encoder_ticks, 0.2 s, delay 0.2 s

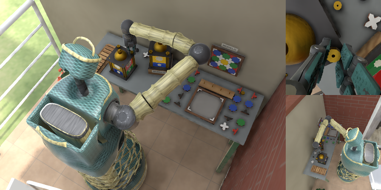R joints 111 28 82 120 -73 -82 -133, 554 46 187, 0 0 -100, 68 -74 0, 20. Torso joints 617. Base. Camera -401 -694 1678, 40 29 -87, 49 -87 -6
3310,2363,2977,3412,1219,1111,538,20,617,0,0,2048

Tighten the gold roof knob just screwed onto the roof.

3362,2354,2921,3413,1245,1161,1089,16,616,0,0,2048
